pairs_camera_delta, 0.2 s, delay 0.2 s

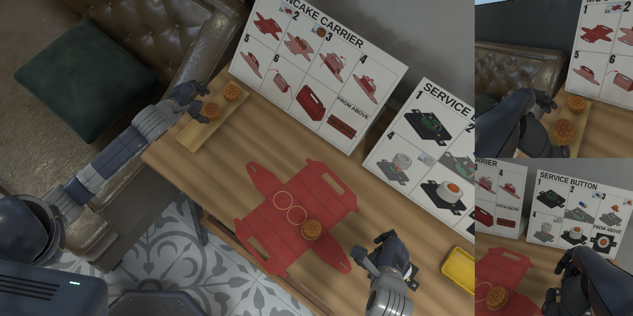R 293 200 1154, -28 4 96, 76 -60 25, 14, tips 18 26 106, 17 68 107, 6 44 74, -10 40 66, -21 39 59. L -87 -139 1373, 52 24 82, 10 94 -33, 66, tips 15 -7 124, 24 -88 126, 6 -88 126, -10 -40 66, -21 -39 59. Base. Camera 1291, 1 -37 -93

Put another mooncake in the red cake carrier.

R: position x=+0 y=+0 z=+0 grip=-1 thumb thumb_x=+0 thumb_y=+0 thumb_z=+0 index index_x=+0 index_y=+0 index_z=+0 middle middle_x=+0 middle_y=+0 middle_z=+0 ring ring_x=+0 ring_y=+0 ring_z=+0 little little_x=+0 little_y=+0 little_z=+0 | L: position x=+10 y=+7 z=+26 grip=+1 thumb thumb_x=+0 thumb_y=+0 thumb_z=+0 index index_x=+0 index_y=+0 index_z=+0 middle middle_x=+0 middle_y=+0 middle_z=+0 ring ring_x=+0 ring_y=+0 ring_z=+0 little little_x=+0 little_y=+0 little_z=+0 | base forward=+0 left=+0 turn_left=+0.0
